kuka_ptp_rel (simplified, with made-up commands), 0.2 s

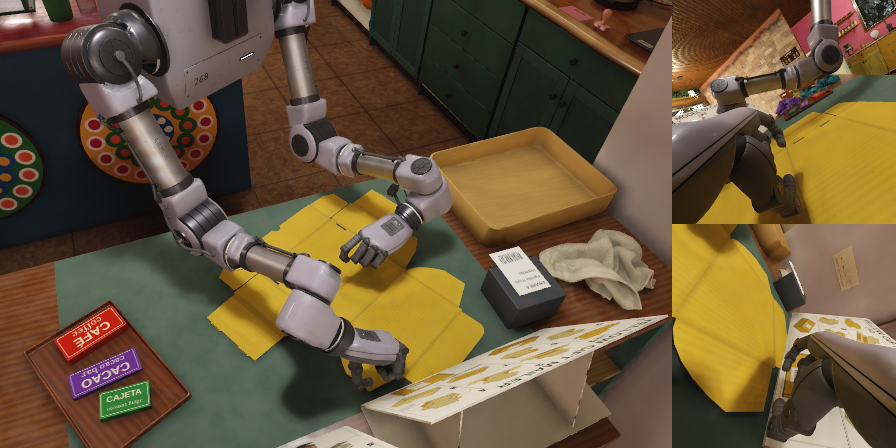R joints 23 -2 86 26 -64 -69, 642 -188 28, 46 -11 -88, 50 86 15, 23, tips 16 20 109, 23 73 110, 5 44 74, -11 40 66, -27 37 59. L joints 21 -12 87 60 -109 -71, 444 -15 45, -19 -47 -86, 12 86 -50, 23, tips 16 -20 109, 23 -73 110, 5 -43 75, -11 -40 66, -27 -38 60. Torso joints 491. Base. Camera 808 -614 888, -40 57 -72, 79 62 5

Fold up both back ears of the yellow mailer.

R: PTP_REL {A1 0.09, A2 0.09, A3 -0.08, A4 0.11, A5 0.03, A6 -0.02}
R: GRIP(23.3)
L: PTP_REL {A1 -0.06, A2 0.21, A3 -0.13, A4 0.64, A5 0.24, A6 -0.10}
L: GRIP(23.4)
